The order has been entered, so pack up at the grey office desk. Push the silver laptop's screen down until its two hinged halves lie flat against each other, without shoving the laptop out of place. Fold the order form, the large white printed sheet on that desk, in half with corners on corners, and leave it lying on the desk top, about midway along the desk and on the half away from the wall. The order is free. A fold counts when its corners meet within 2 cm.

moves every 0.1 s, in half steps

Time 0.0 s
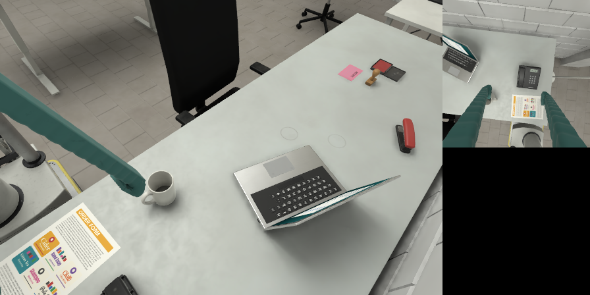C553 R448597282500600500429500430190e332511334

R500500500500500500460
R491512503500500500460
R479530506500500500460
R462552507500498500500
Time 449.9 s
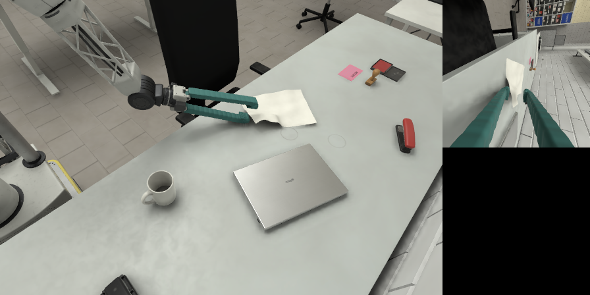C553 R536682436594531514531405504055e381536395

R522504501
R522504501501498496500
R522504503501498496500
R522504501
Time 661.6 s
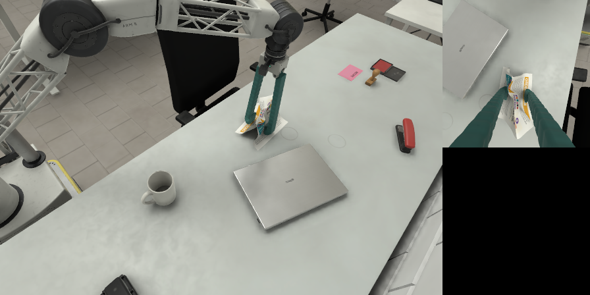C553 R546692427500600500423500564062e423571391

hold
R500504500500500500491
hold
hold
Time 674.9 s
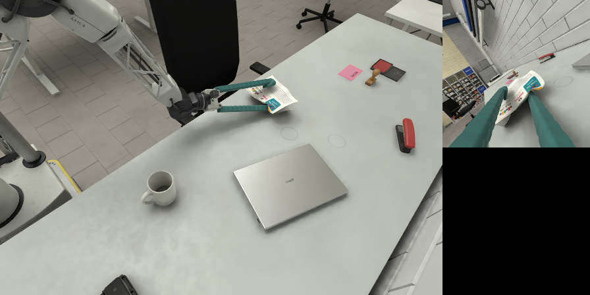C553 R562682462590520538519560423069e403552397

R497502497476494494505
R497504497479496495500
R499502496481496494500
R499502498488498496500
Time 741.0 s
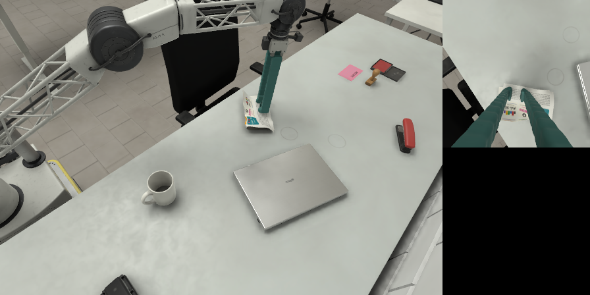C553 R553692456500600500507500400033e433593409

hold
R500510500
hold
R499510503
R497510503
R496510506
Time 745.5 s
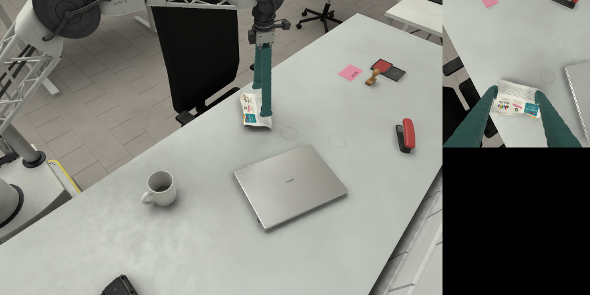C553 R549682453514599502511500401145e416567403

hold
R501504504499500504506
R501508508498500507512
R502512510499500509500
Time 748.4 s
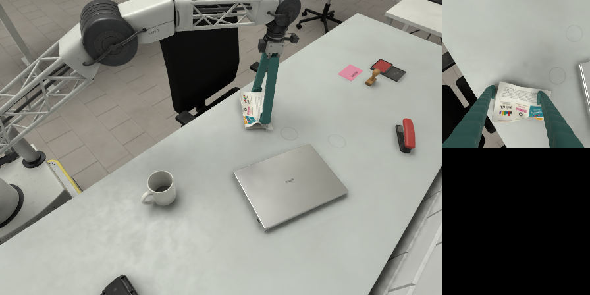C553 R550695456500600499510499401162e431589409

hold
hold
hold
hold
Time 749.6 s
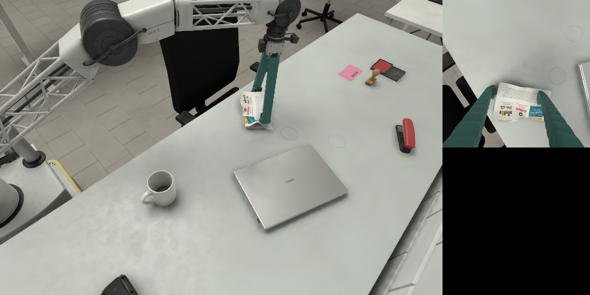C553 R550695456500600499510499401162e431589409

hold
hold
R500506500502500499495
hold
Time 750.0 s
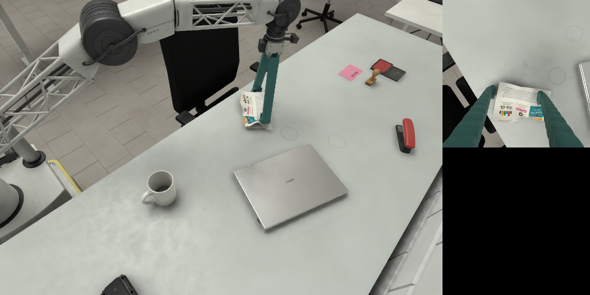C553 R550695456500600499510499401162e431589409

hold
hold
R501508497
hold
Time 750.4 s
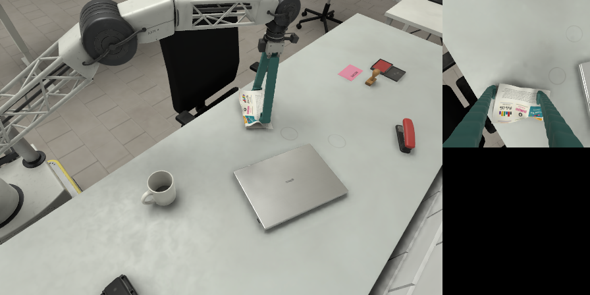C553 R550694456500600499510499401158e431589409

R502508499503500501494
R500506500
hold
R498508501502500499500
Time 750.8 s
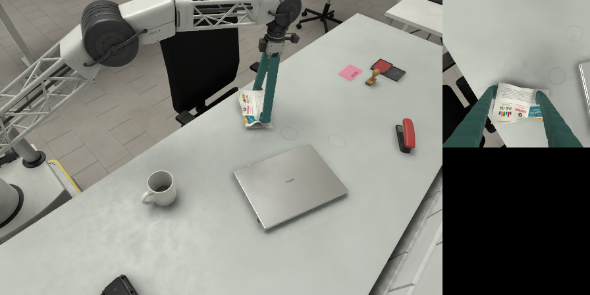C553 R550694456500600499510499401152e431590409

R500508500502500499495
hold
hold
hold
R500508500502500499494
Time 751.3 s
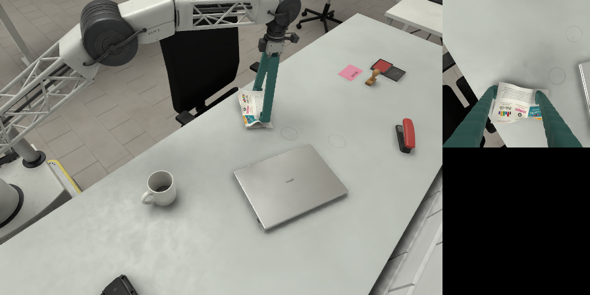C553 R550694456500600499510499401148e431589409

hold
R499508498
hold
R499508498
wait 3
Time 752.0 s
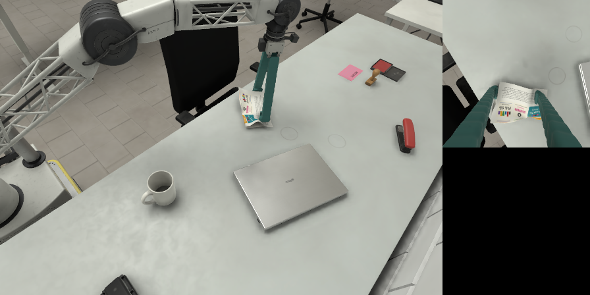C553 R550694456500600499510499401143e431589409

R500494500503498501504
R499482503503498501507
R499472504503500497500
R499466503504500492510
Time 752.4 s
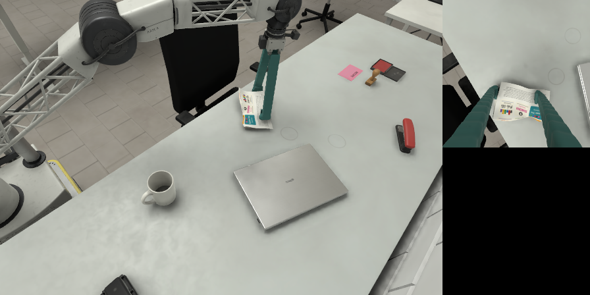C553 R550690457501600500511500401144e430588408

R499464503503500490500
R498466501501500491490
R496474499502500493500
R490480495501500496472
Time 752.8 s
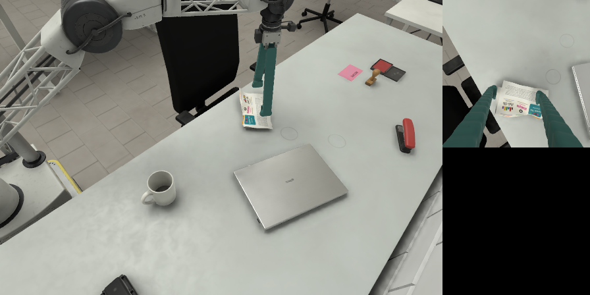C553 R550685457506600501511501401152e424579407

R488484491501500496500
R486484492501500497463
R486484490501500497500
R486486492499500498466
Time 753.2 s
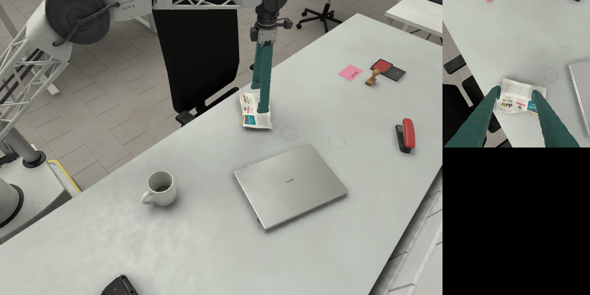C553 R547682455509600502511501401122e419572405

R486484492499500498500
R486486492499500498470
R486484492501500497500
R487486494501500497474
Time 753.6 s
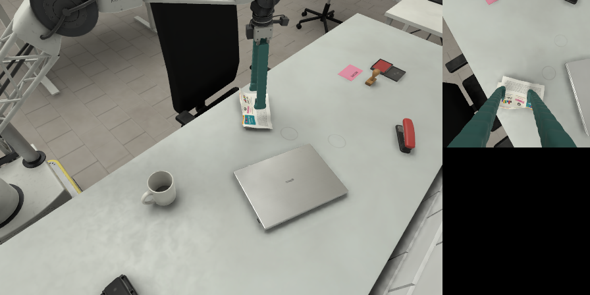C553 R544679454511599502511501401081e415566403

R486486492
R486484492499500498478
R488486491499500498500
R486488492499500498477
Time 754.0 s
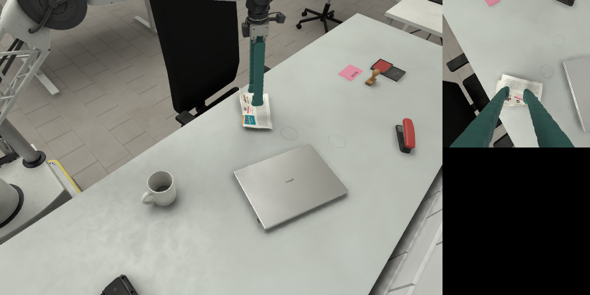C553 R542676452512599502511501401052e411561401

R486488492501500497500
R487486494
R492492495
hold
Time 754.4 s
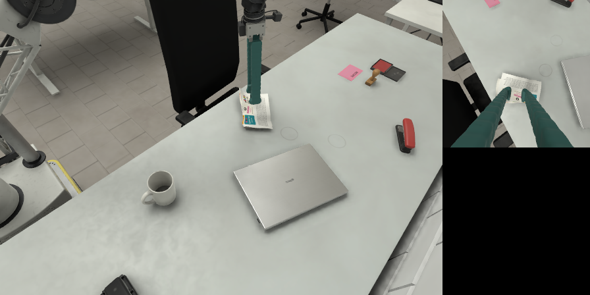C553 R540674451513599503511501401040e407557400

hold
hold
R499498504498484501500
R500498511498470501503
R499500515498464501500
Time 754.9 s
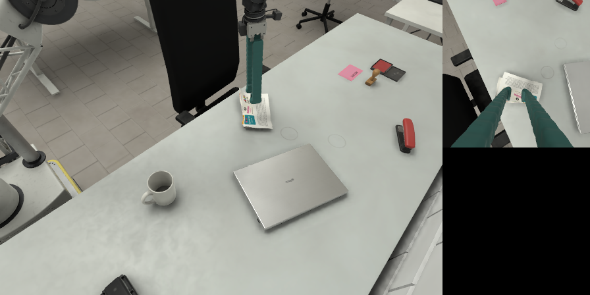C553 R540674452512599503521500402040e408558400

R498498513499464503507
R498500513499466503500
R500502513497466503507
R499500515497466503500
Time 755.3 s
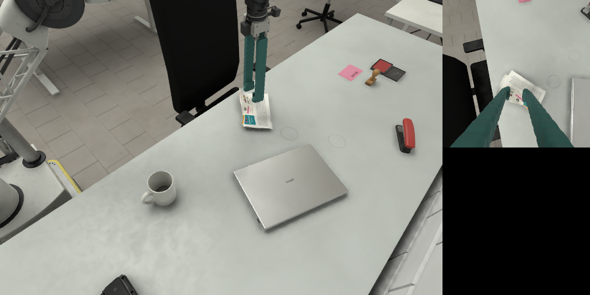C553 R540674455510599504545499411048e410561401

R499502515499464503503
R498500513499464503500
R500502511499464503503
R500504513499466503500
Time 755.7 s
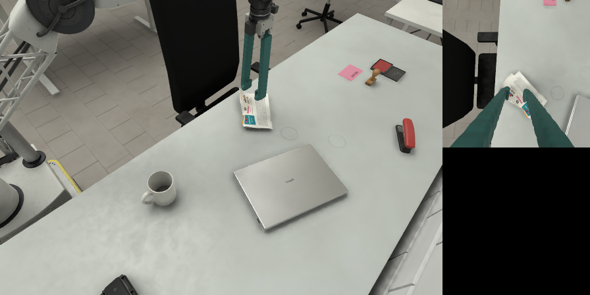C553 R540675458507600505566499425054e414565403

R498502513499468503500
R499502515497466503500
R499504515497464503504
R498504513496464501500
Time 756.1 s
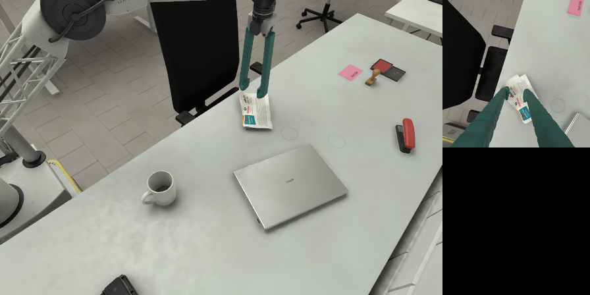C553 R540676461503600504583500444058e418571406

R498500513498464501504
R498502513498466501500
R500504513496468501500
R498502513496466501500
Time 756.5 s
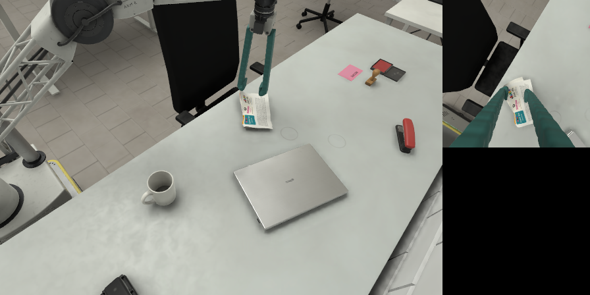C553 R540676464502600503594499466062e420575409

R500502513496464501503
R500502511498464501500
R498504513498466501504
R498500513496466501500
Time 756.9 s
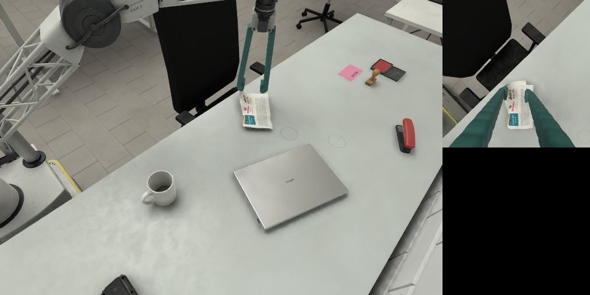C553 R540677466501600501599499488066e422579412

R498504513496468501500
R499512509498480501500
R499520503
R500524500
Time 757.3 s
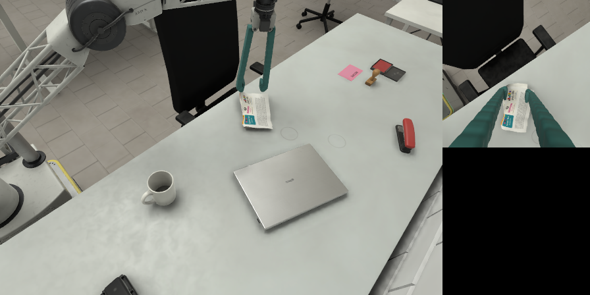C553 R539679469500600499600500507069e423582414

R499524498
R499524498
R500524500
R500524500501500497500
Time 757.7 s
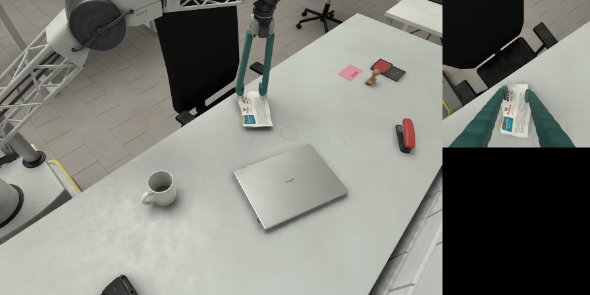C553 R540685468500600500600500506069e423582414

R500522500500500494500
R499518498500500494500
R498518501500500494500
R499510498
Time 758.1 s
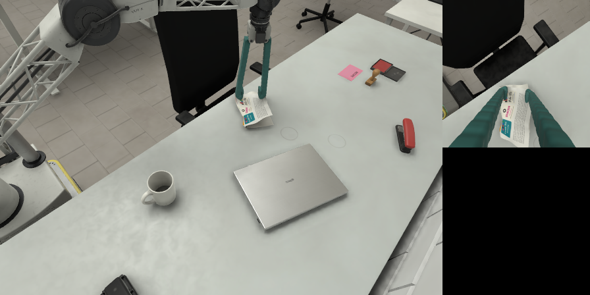C553 R540690468503600499600497506069e420578414

R500500500501500497500
hold
hold
R497500499
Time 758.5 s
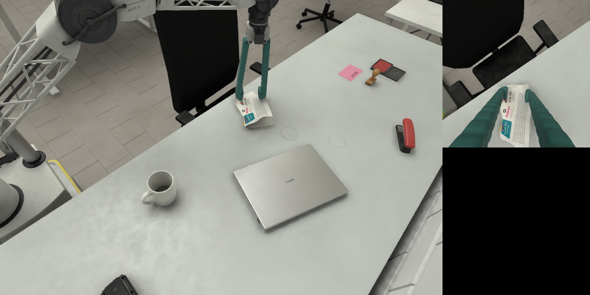C553 R540690469504600500600496506069e419577413

hold
hold
hold
hold
hold
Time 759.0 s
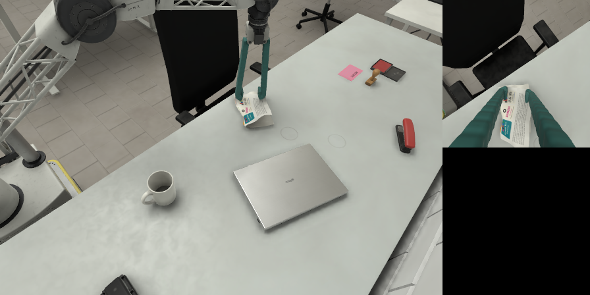C553 R539690468504600500600496506069e419576413

R500504500501500502500
R500508500499500504500
R499512498499500504500
R500510500499500504500
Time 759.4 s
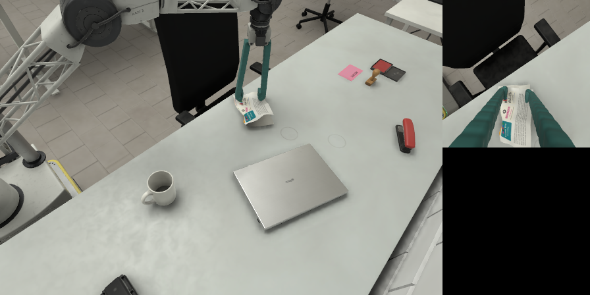C553 R539691469502600500600498507069e421579414

R499504498499500504500
hold
hold
hold
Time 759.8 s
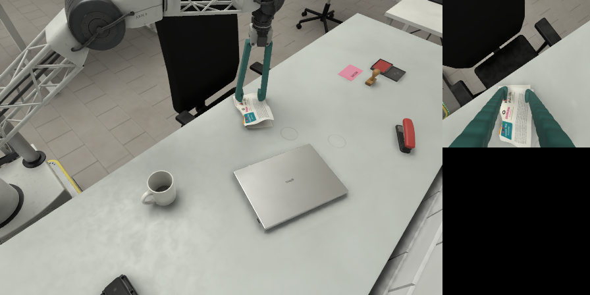C553 R539692468500600500600500507069e423582414

R500502500
R500508500
R500512500
R500512500
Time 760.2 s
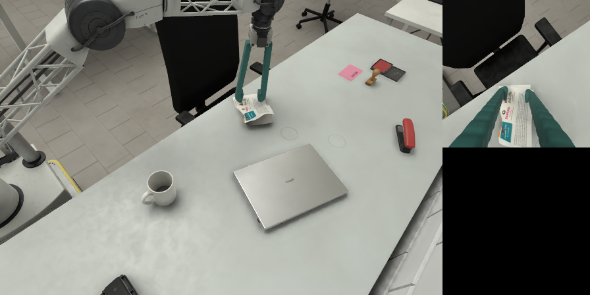C553 R539693468500600500600500507069e423582414

R500514500
hold
R500516500
hold
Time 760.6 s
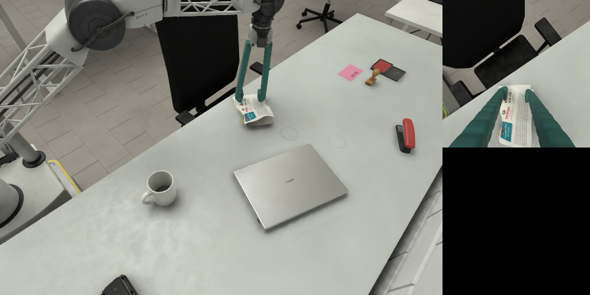C553 R539693468500600500600500507069e423582414

R500518500
hold
hold
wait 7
R500514500
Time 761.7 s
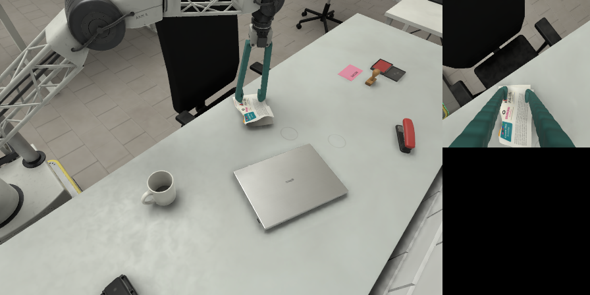C553 R539693468500600500600500506069e423582414

R500512500
R500510500
R500508500500500500494
hold
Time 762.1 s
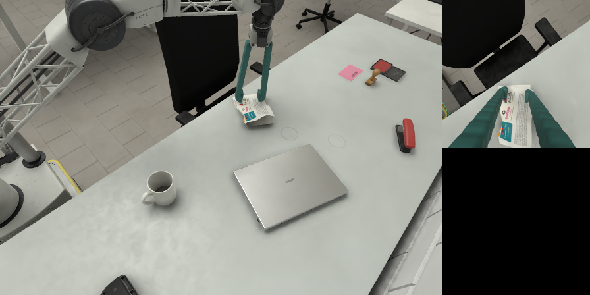C553 R539693468500600500600500506069e423582414

hold
hold
hold
hold
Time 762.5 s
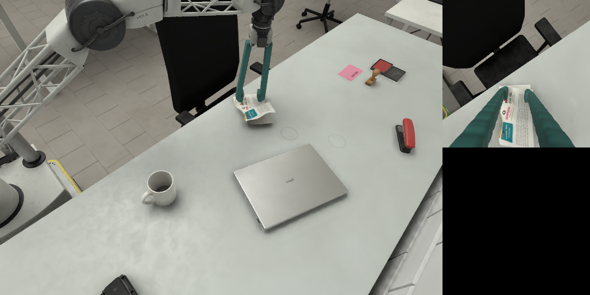C553 R539693468500600500600500506064e423582414

R500508500500500500494
hold
hold
hold
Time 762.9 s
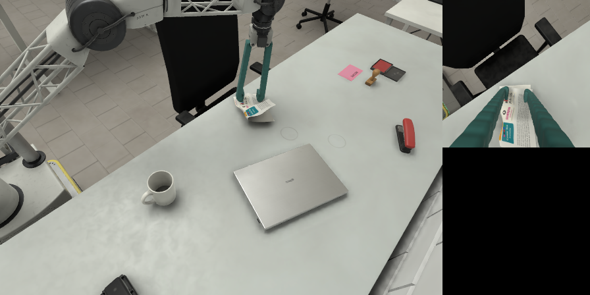C553 R539692468500600500600500506060e423582414

R500506500499500498493
hold
R502508499
R502508499
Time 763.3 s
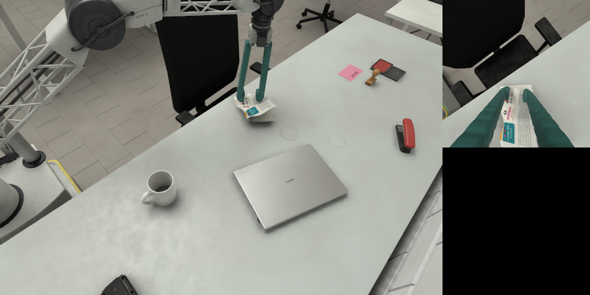C553 R539692468500600499600500506053e423582414

R502508499502500499494
hold
hold
R500508500
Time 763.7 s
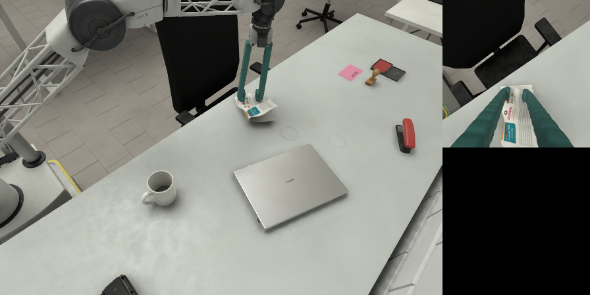C553 R539692468500600500600500506049e423582414

hold
hold
hold
hold
hold
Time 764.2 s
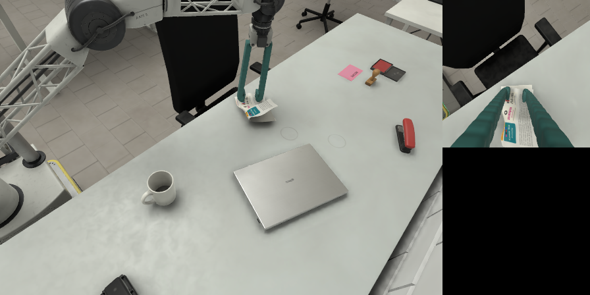C553 R539692468500600500600500506048e423582414

R504508492499510498500
R509506484499524498500
R511506479500532500500
R511506479500534500500
